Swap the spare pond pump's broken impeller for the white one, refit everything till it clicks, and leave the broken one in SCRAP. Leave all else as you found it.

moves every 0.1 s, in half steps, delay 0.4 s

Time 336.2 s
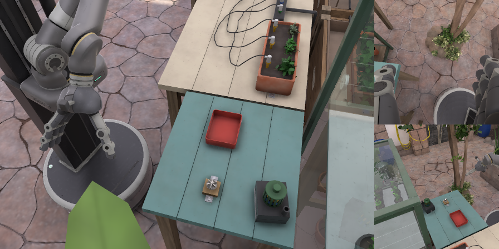C553 R414684369485579440402497521152t500408676i530590678m500590678r470590678e424619509

hold
R500496500
R500488500e500488500
R500478500e500476500
R500470500e500466500
R500460500e500462500
R500450500e500458500
R500450500e500458500
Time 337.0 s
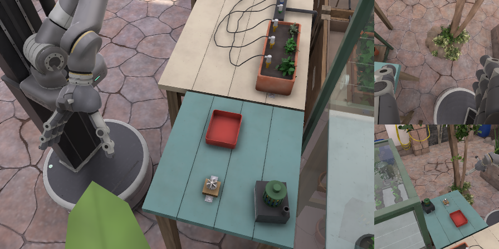C553 R414682369485579440402497521152t500408676i530590678m500590678r470590678e424618509

R500456500e500458500
R499458498e500458500
R499458498e500458500
R500462500e500460500
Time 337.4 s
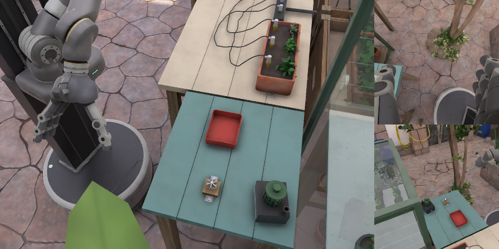C553 R414672369485579440402497521152t500408676i530590678m500590678r470590678e424610509

R500460500e500460500
R500458500e500460500
R500462500e500460500
R500462500e500460500
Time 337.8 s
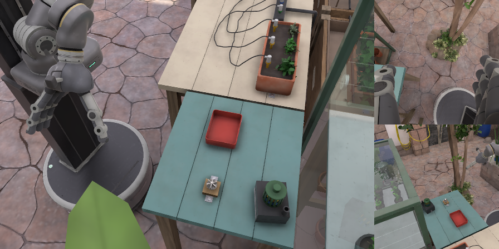C553 R414663369485579440402497521152t500408676i530590678m500590678r470590678e424600509

R500460500e500460500
R500460500e500460500
R500460500e500460500
R500460500e500460500
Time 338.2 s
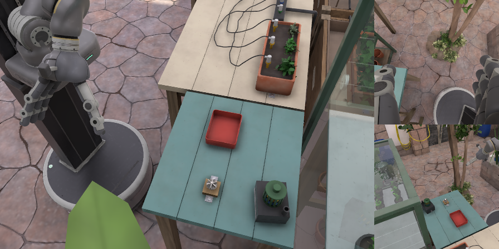C553 R414654369485579440402497521152t500408676i530590678m500590678r470590678e424591509

R499462498e500460500
R499462498e500460500
R500462500e500462500
R500466500e501462502
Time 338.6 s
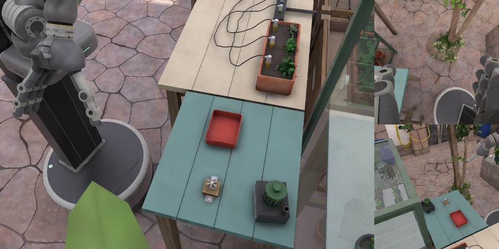C553 R414645369485579440402497521152t500408676i530590678m500590678r470590678e424582509

R500476500e502466499
R500490500e502480499
R500498500
hold
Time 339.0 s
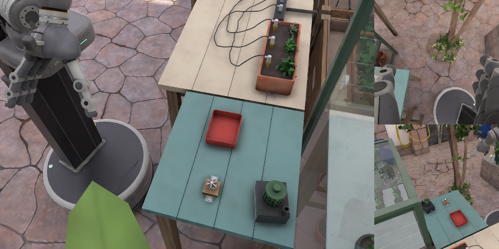C553 R414636369485579440402497521152t500408676i530590678m500590678r470590678e424573509

hold
hold
hold
Ri500503499r500503499
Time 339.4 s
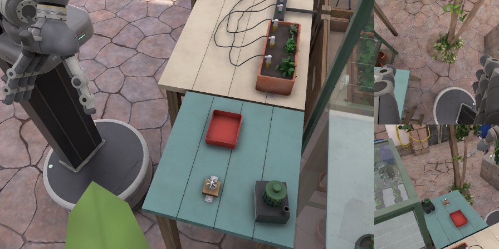C553 R414634369485579440402497521152t500408676i530590678m500590678r470590678e424569509

Ri500513494r500513494
Ri500520490r500520490
Ri500528483r500528483
Ri500521485r500521485
Ri500511491r500511491
Ri500505496r500505496
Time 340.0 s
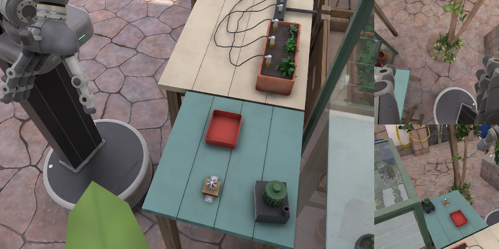C553 R414634369485579440402497521152t500408676i530598675m500590678r470598675e424569509

hold
Rt500501500i500507494m500499500r500507494
R509504498500498500500t500509500m500491500
R525510496499494498500t500512500m500488500
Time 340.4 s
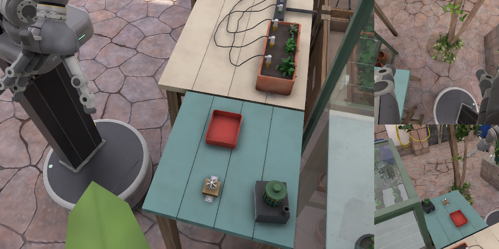C553 R414634369485579440402497521152t500407676i530618663m500590678r470618663e424569509

R548518493496486498500t500511499m500489499
R568528490496480498500t500509499m500490499
R581534488496478498500t500507500m500489500
R589536487495476496500t500507500m500488500
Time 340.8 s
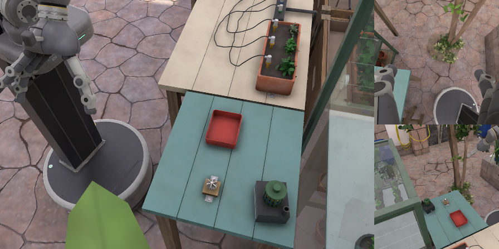C553 R415635369486579440402497520148t500413677i530624658m500584679r470624658e424569509

R591536488495474496500t500507500m500488500
R591536488495474496500t500507500m500488500e489470466
R591536488494474495500t500508500m500488500
R590536486494474495500t500508499m500488500
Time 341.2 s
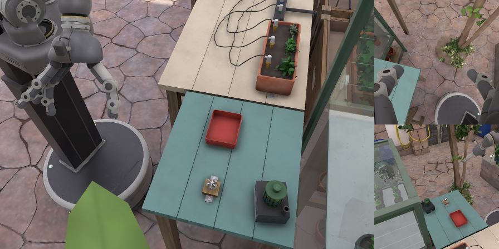C553 R431641366496577436400499505123t500424676i530625657m500570678r470625657e424567507

R590536486494474495500t500509499m500495500
R593538486495474496500t500509500m500495500
R590538486496474495500t500509500m500496500
R589536487495474494500t500510500
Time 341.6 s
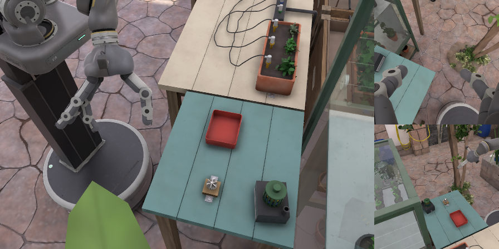C553 R452650364510574433401501486100t500432676i530625657m500555678r470625657e423563500

R581530488494476495500t500510500m500498500
R573526490495480496500t500505500i500499501m500487499r500499501
R568524490498482497500i500500499m500499500r500500499
R568524490498480497500t500502500m500502500
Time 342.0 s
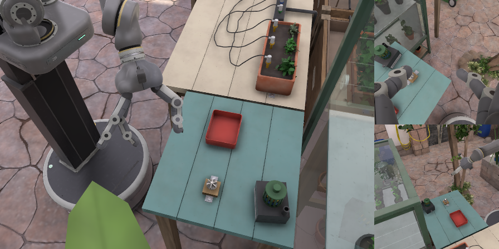C553 R473658361525571434406502467084t500442676i530625657m500549678r470625657e423557485

R571526488496478495500e497500411
R579528487496478495500t500502500i500503497r500503497
R591536488496474495500i500503497r500503497
R592538485495474496500i500503497r500503497
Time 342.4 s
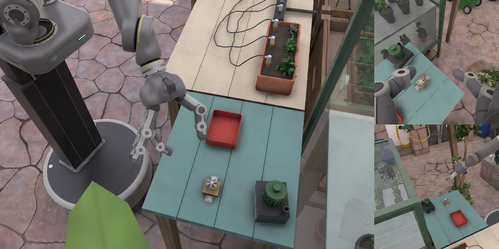C553 R489665358535568436411502453072t500448676i530623659m500543678r470623659e423554467

R591536483496474495500
R592536485496474495500i500503497r500503497
R591538483494474495500i500506495r500506495
R589538485494474495500
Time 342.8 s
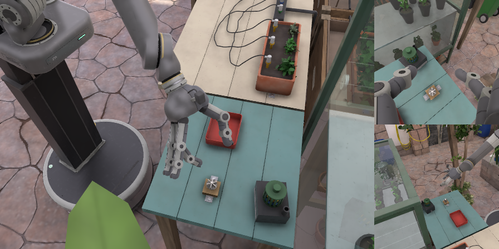C553 R508672355547565441421502439074t500450676i530619662m500547678r470619662e425557450

R585536485496474495500i500508493r500508493
R573530487498478497500i500503497r500503497
R551522488498484497500
R531514494498490497500
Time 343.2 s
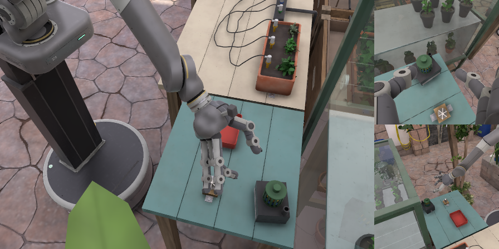C553 R529680352559562448434501425074t500450676i530620661m500547678r470620661e430567433

R512506496
R502502499
hold
hold
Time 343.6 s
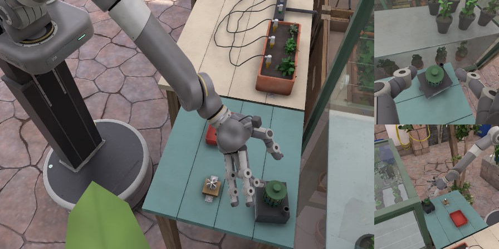C553 R543686350567559456445500417074t500450676i530624657m500547678r470624657e432579420

R505516496
R512532493501500502500
R519548488
R519554485
